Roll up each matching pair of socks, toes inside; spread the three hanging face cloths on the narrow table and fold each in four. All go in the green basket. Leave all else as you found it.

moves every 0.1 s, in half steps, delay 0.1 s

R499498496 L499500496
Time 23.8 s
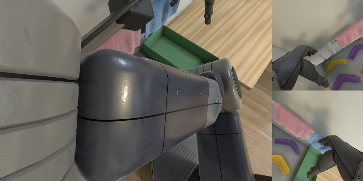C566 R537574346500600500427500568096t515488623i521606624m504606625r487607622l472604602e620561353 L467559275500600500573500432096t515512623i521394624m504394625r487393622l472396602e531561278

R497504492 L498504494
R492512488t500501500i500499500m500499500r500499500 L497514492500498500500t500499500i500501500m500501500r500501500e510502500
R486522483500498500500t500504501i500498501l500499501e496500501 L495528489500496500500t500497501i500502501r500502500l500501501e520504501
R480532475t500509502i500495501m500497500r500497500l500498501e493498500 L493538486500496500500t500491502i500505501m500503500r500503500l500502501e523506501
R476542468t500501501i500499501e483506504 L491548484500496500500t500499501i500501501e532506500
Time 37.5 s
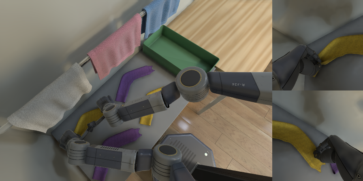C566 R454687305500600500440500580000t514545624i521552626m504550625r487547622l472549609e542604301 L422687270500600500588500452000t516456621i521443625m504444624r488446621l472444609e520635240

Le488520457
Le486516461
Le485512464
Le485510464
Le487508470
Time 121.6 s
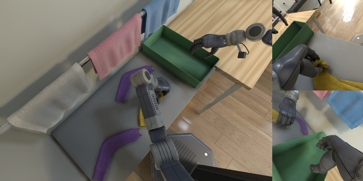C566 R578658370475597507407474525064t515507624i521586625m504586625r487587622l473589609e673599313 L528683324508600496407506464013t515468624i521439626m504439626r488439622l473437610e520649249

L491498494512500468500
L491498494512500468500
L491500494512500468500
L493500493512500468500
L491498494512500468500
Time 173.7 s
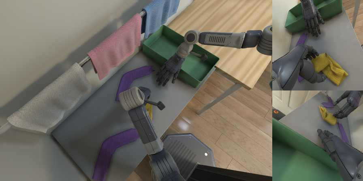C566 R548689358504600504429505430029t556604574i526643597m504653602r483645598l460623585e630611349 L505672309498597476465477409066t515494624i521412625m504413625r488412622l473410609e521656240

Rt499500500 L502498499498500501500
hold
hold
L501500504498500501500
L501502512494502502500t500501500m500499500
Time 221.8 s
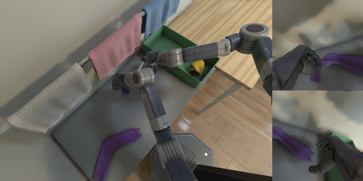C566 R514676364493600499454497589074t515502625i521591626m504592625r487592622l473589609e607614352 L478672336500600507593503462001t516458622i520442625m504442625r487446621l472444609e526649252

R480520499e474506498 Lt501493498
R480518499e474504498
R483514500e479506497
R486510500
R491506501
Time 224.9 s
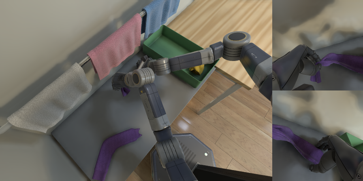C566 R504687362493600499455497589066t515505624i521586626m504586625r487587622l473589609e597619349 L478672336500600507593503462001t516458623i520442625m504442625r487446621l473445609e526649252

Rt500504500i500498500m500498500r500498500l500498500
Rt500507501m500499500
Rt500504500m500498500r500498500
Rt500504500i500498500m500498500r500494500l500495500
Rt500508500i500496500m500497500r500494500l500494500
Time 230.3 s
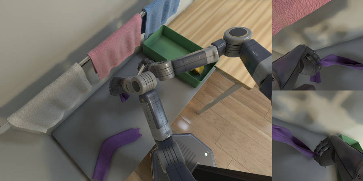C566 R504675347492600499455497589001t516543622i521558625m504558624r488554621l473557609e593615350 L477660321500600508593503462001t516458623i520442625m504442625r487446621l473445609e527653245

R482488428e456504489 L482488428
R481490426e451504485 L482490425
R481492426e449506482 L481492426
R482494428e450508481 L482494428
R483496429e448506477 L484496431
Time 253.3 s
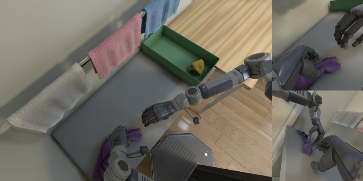C566 R512678285445579473426439473045t515517624i521577625m504577625r487578622l473580609e628636336 L483680271520597511537503407029t515475624i521431625m504431625r487431622l472429610e537667203

L501500497499500506500t500505500i500496500m500496500r500496500l500496500
Li500497500
L503500498499500503500t500505500i500496500m500496500r500496500l501496500
L502500496498500504500i500497500m500497500r500496500l501496500
L501500497499500506500t500505500i500495500m500495500r500495500l500495500
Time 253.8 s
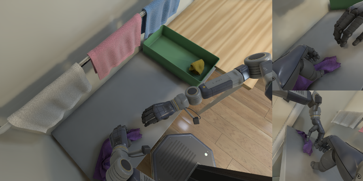C566 R512678285445579473426439473045t515517624i521577625m504577625r487578622l473580609e628636336 L484680270517598509537503407040t515481625i521426625m504426625r487425622l472423610e538667202

L502500499499500506500
L502500499498500504500t500504500i500496500m500496500r500496500l500496500
L502500499498500504500t500503500i500497500m500497500r500497500
L502500499499500506500t500505500i500496500m500496500r500496500l500496500
Li500496500m500496500r500496500l500497500
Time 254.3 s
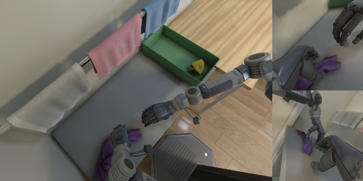C566 R512678285445579473426439473045t515517624i521577625m504577625r487578622l473580609e628636336 L483680270512599508537503407051t515486625i521420625m504420625r487419622l472417610e539667200

L503500498498500504500t500505500i500496500m500496500r500496500l500496500
L503502498498500504500i500496500m500496500r500496500l500497500
L501502497499500506500t500505500i500495500m500495500r500495500l500496499
hold
L502500499499500503500t501505500i500496500m500496500r500496500l500496499
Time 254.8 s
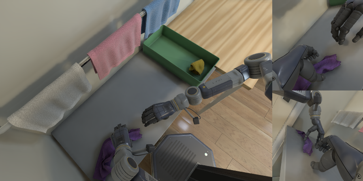C566 R512678285445579473426439473045t515517624i521577625m504577625r487578622l473580609e628636336 L483681270508600506537503407066t514494625i521412625m504412625r487412622l473412610e539666199

L502502499498500504500
L502506499498500504500
L502516499
L502524499
L502524499
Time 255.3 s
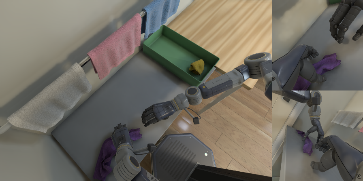C566 R512678285445579473426439473045t515517624i521577625m504577625r487578622l473580609e628636336 L484684270506600505537502407071t515497625i521410625m504410625r487410622l472407608e541666197

L501520497
L501512497
hold
hold
Lt500499500r500501500l501502501
Lt500494500i500503500m500502500
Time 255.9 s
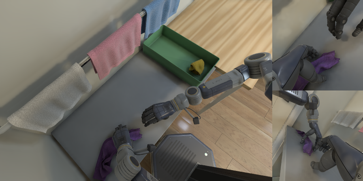C566 R512678285445579473426439473045t515517624i521577625m504577625r487578622l473580609e628636336 L484687270506600505537502407072t515497625i521410625m504410625r487410622l472408608e541666196

Lt500489500i500505500m500503500
Lt500486500i500507500m500504500
Lt500487500i500507500m500505500r500503500l500502500
Lt500504500i500499500m500501500
Lt500506500i500499500m500502500r500505500l499501500
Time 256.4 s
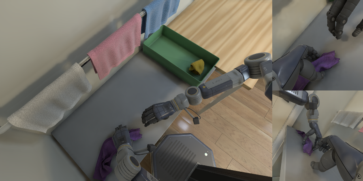C566 R512678285445579473426439473045t515517624i521577625m504577625r487578622l473580609e628636336 L484687270506600505537502407052t515484625i521418625m504415625r487412622l473414610e541666196

Lt500508500l499501500
Lt500502500m500501500r500505500l499500499
Lt500495500i500502500l499500499
Lt500490499i500505500m500502500l499499498
Lt501486499i500507500m500503500
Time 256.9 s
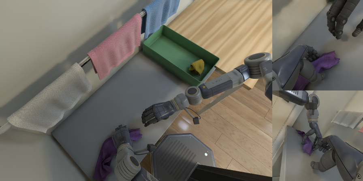C566 R512678285445579473426439473045t515517624i521577625m504577625r487578622l473580609e628636336 L484687270506600505537502407054t515486625i521418625m504416625r487418622l473418611e541666196

Lt500501500i500501500l499498498
Ll500498499
L502500499
Lt500506500
Lt500499500i500501500r500505500l500505500
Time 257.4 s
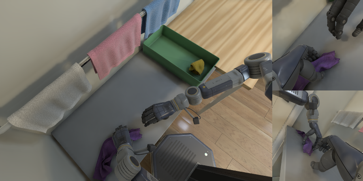C566 R512678285445579473426439473045t515517624i521577625m504577625r487578622l473580609e628636336 L484687270506600505537502407052t515487624i521419625m504419625r487418622l473416609e541666196

Lt500494500i500503500m500502500r500503500l500503500
Lt501488499i500506500m500503500r500501500
Lt501486498i500506499m500504499r500503500l500503500
Lt501488498i500507499m500505499r500506500l500505500
Lt500497500i500503500r500507500l500507500
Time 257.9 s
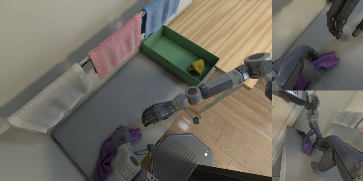C566 R512678285445579473426439473045t515517624i521577625m504577625r487578622l473580609e628636336 L484688270506600505537502407033t516473623i521426625m504423625r487424622l472422609e541666196

Li500502500m500503500r500506500
Lt499501500i500501500m500502500r500504500l500504500
Lt500497499i500503499m500503500r500503500l500503500
Lt500492499i500505500m500504500l500503500
Lt500493499i500505500r500502500
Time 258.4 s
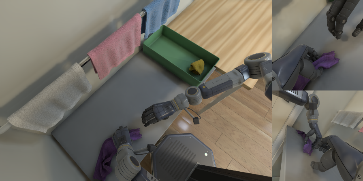C566 R512678285445579473426439473045t515517624i521577625m504577625r487578622l473580609e628636336 L484688270506600505537502407026t516470623i521430624m504428625r487431622l472429609e541666195

Lt500494499i500504500m500503500r500502500l500502500
Lt500495499i500504499m500504500r500504500l500503500
Lt500496499i500504499l500504500
Lt500496500m500503500r500503500
Lt500497500i500503500m500502500r500503500l500503500
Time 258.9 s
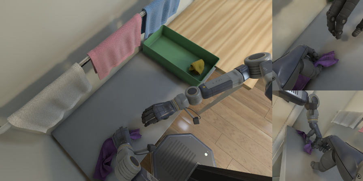C566 R512678285445579473426439473045t515517624i521577625m504577625r487578622l473580609e628636336 L484688270506600505537502407012t516462622i521437624m504433625r487435622l472434609e541666195

Lt500497500m500502500
Lt500497499i500503500m500503500r500503500l500503500
Lt500497499i500503500m500503500
Lt500497499i499504499m500503499r500503500l500503500
Lt500497499
Lm500502499
Lt501496499
Lm500501500
hold
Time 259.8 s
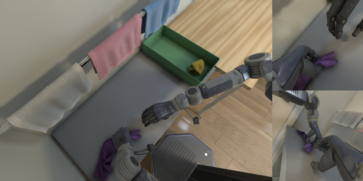C566 R512678285445579473426439473045t515517624i521577625m504577625r487578622l473580609e628636336 L484688270506600505537502407006t516459622i520439624m504438624r487441621l472439609e541666195

Lm500501500r500501499l500501500
Li500504499
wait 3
L500496500502500499500
L500494500m500502500
L499492498502500496500
L499488498504500492500
L500484500503500491500t501496499r500501500
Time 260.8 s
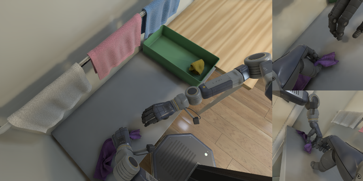C566 R512678285445579473426439473045t515517624i521577625m504577625r487578622l473580609e628636336 L483686270509599507537503407005t516460622i520439624m504439624r487441621l472439609e541666197

L500484500503500491500
L499484498505500489500l500501500
L499484498503500491500t500495499
L498484501503500491500i500505499
L500488500503500491500
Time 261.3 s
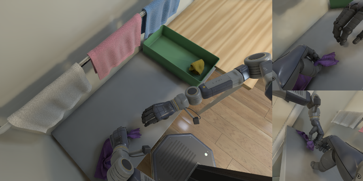C566 R512678285445579473426439473045t515517624i521577625m504577625r487578622l473580609e628636336 L483681271519598511537503407005t515459622i521439624m504439625r487442621l472440609e538667202

L499490498m500502499r500501500
L499492498501500497500t501494498l501501500
hold
L502498499502500499500r500501500
hold
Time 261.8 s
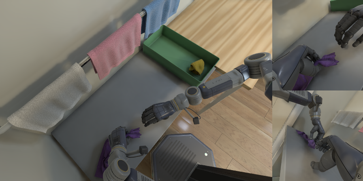C566 R512678285445579473426439473045t515517624i521577625m504577625r487578622l473580609e628636336 L483680271522597511537503407005t516459622i521439625m504439624r487443621l473441609e537667204

hold
R499498496499500503500 L500498500
R497498492497502507500t500501500r500499500l500499500 L500496500m500502500
R494498487497502509500m500499500 L502492499
R491494484497504514500r500499500 L501490497i500506499
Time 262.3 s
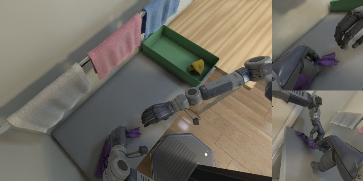C566 R511677284441576472428435475045t515517624i521577625m504577625r487577622l473579609e630640332 L483679271522597511537503407005t516459622i521439625m504439625r487443621l473441609e537667204

R490494482497506517500i500499500m500499500 L501488497
R488494482497506517500t500501500r500499500l500499500 L502486499m500503499r500501500l500501500
R486492480495504518500t500505500i500498500m500499500 L502486499i500506498
R488492479495504518500t500501500i500499500r500499500l500499500 L502486499t500493498
R488492479496506519500t500505499i500497500m500498500 L501486497r500501500
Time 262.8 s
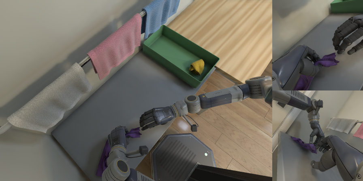C566 R507675279428564473439423481040t515520625i521575625m504576625r487576622l473578609e634653313 L483676271522597511537503407005t516460623i521440625m504440625r487444621l473442609e535667206

R486494480496506519500t500499500i500499500m500499500r500499500l500499500 L499486498
R486494480497504517500 L500488500i499506498m500503499l500501500
R490494482496504512500 L502490499
R494494487497504509500 L502492499
R495496493498502508500e493504490 L502494499
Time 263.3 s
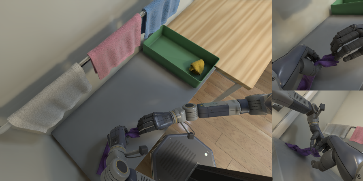C566 R503673275418551475450414487040t515520624i521574625m504575625r488575622l472577609e633659298 L483673271522597512537503407004t515459623i521440625m504440625r487444621l473443609e534667208

R499498496 L502496499
hold
Lr500501500
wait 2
R496500498 Lt501492497
R491500497
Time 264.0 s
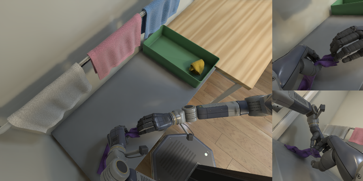C566 R502673274417550475452413487040t515520624i521574625m504575625r488575622l472577609e632660299 L483673271522597511537503407004t515459623i521440625m504440625r487445622l473443609e534666208

R488500496e485504506
R484498494e483504507
R481498494
R479500495
R482500495
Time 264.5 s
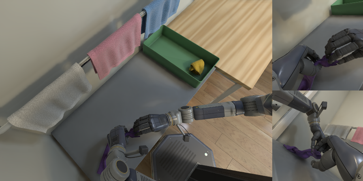C566 R497673273417550474452413487040t515520624i521574625m504575625r488575622l472577609e627661299 L483673271522597511537503407004t516459623i521440625m504440625r487445622l473443609e534666208

R488498496t500501500r500498500l500498500
R492498498t500506499i500497500m500498500
R494500499t500503500m500497500r500497500l500497500
R498500497t500503500i500498500m500499500r500497500l500497500
Rt500507498i500496499m500497499r500494500l500494500
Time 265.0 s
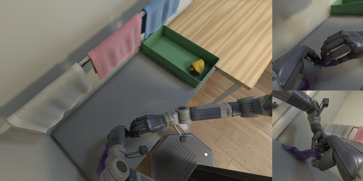C566 R495673272417550474452413487034t515523624i521571625m504572625r488572622l472574609e625662298 L483673271522597511537503407004t516459623i521440625m504440625r487445622l473443609e534666208

R499498498t500499500i500499500m500499500
Rt500504499i500497500m500498500r500496500l500496500
R499500498t500499501m500498500
Rt500502501i500496500m500495500
Rt500498501i500501500m500501500r500498500l500498500
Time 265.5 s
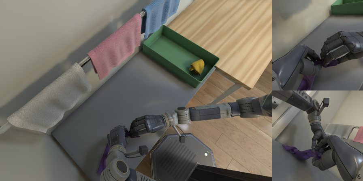C566 R494673272417550475452413487027t515526624i521568625m504569625r488567622l472569609e624662298 L483673271522597511537503407004t516459623i521440625m504440625r487445622l473443609e534666208

Rt500505499i500497500m500499500r500497500l500497500
Rt500501500i500499500m500498500r499500500l501500500
Rt500506499i500497500m500497500r500498500l500498500
Rt501511497i500495498m500497499r500498500l500498500
Rt500499500i500501500m500501500r500501500l500501500
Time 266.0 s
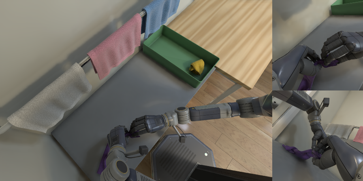C566 R494673272417550475452413487018t515532623i521564625m504567625r487564622l472566609e624662298 L483673271522597511537503407004t516459623i521440625m504440625r487445622l473443609e534666208

Rt500501500i500499500m500499500r500497500l500497500
R499500498t499495502i500501501m500498501r500501500l500501500
Rt500501500m500499500r500498500l500498500
Rt501509498i500496499m500498499r500498500l500498500 Li500507498
Rt501516495i500493498m500496498r500497500
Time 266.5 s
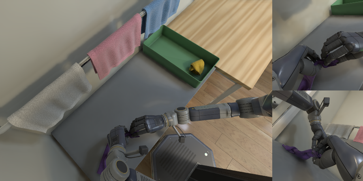C566 R494673272417550475452413487016t516533623i521564625m504565625r487563622l472564609e624662297 L483673271522597511537503407004t516459623i521440625m504440625r487445622l473443609e534666208

Rt501512496
Rt501508498i500496499l500499500
Ri500496499m500498500r500499500l500498500
hold
R499500498t500505498i499495499m500498500r500498500l500498500
Rt500506498m500497500r500498500
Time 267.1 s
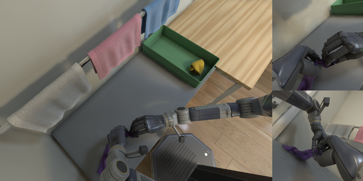C566 R493673272417550474452413487001t516544621i521559624m504560624r487559622l472561609e623663297 L483673271522597511537503407004t516459623i521440625m504440625r487445622l473443609e534666208

Ri500494499r500498500l500499500
Rr500498500l501499500
R499498498t501507497i500493498m500498499r500498500l501498500
Rr500498500
Rm500498500l500498500
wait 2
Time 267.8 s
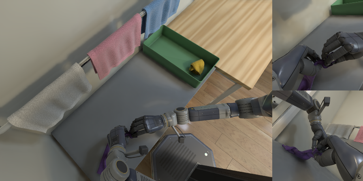C566 R493673272417550474452413487000t516544621i521559625m504558624r487556622l473558609e623663297 L483673271522597511537503407004t516459623i521440625m504440625r487445622l473443609e534666208

Rt501508498
Ri500493498m500498499
Rt501508497r500499500
Ri499491497l500499500
Rt500508496m501497499r500498500
hold
Rt501509497
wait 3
Rl500499500 Lt500495498i500506498r500499500l500499500
Lt500501500i500503499m500501500r500497500l500496500
Lt499509501i500498500m500497500r500492500l500493500
Lt499510501i500496500r500492500l500492500
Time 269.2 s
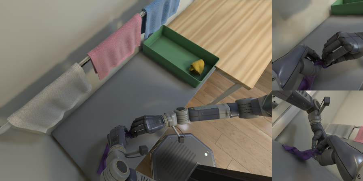C566 R493673272417550475452413487000t516544622i521559625m505557624r487554622l472556609e623663297 L483673271522597511537503407006t515461623i521440625m504440625r487443622l473441609e534666208

Lt500509501m500496500
Lt500504501
L499498498t500504500i500497500m500497500r500497500l500496500
Lt500502500l500497500
hold
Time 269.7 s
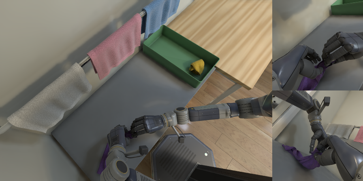C566 R493673272417550475452413487000t516544622i521559625m505557624r487554622l472556609e623663297 L483672271522597512537503407022t515472624i521435625m504435625r487434622l473432609e534666208

Lt500502500i500498500m500498500r500498500l500498500
Lt500503500i500497500m500497500r500497500l500497500
Li500497500r500497500
hold
Lt500502500i500498500m500498500r500498500l500498500
L501498497t500504500i500497500m500496500r500497500l500497500
L499498498l500497500
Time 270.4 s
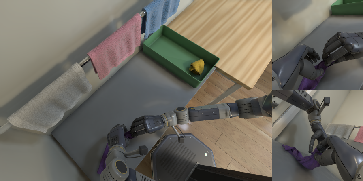C566 R493673272417550475452413487000t516544622i521559625m505557624r487554622l472556609e623663297 L483672271522597511537503407030t515476624i521430625m504431625r487430622l472428609e534666208

hold
Lt500502500i500498500m500498500r500498500l500498500
Lt500503500i500497500m500497500r500497500l500497500
L501498497i500497500
hold
Lt501502500i500498500m500498500r500498500l500498500
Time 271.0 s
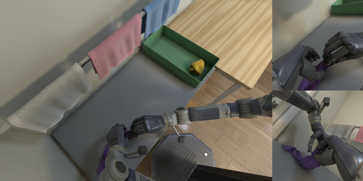C566 R493673272417550475452413487000t516544622i521559625m505557624r487554622l472556609e623663297 L482672271522597511537503407040t514481624i521426625m504425625r487425622l472423609e534666208

Lt501503500i500497500m500497500r500497500l500497500
L499498498t500502500i500498500m500498500r500498500l500498500
L499498498498500501500t500505500i500495500m500496500r500495500l500495500
R502500499501500497500 L499496498498502504500t500502500i500498500m500499500r500498500l500498500
R503500501 L495490496498504504500t500506500i500494500m500494500r500494500l500494500
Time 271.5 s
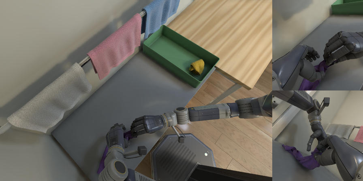C566 R493673272418551475451414487000t516544622i521559625m505557624r487554622l472556609e623663297 L482672270520597510537502407050t515485624i521421625m504421625r487420622l472418609e533666209

R507498503502498496500 L493482493496506505500t500502500i500499500m500499500r500499500l500499500
R508498504501498494500 L491478494496508508500t500507500i500493500m500493500r500493500l501496500e487496531
R508498504501498494500 L491476494496506508500i500495500
R506500505e502494521 L495482496496504505500
Re499492527 Ll500499500
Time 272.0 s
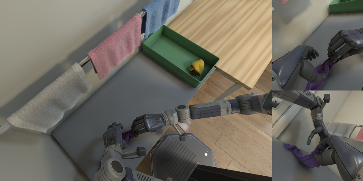C566 R494673273420554474448416485000t516544622i521559625m505557624r487554622l472556609e624661303 L479667269516599506531501405063t515492624i521414625m504414625r487413622l473413609e529665215

Re495490532 Ll500499500
Re494490531 Ll500498500
Re493490529 L502498499
Re493488529 Ll500499500
Re491488530
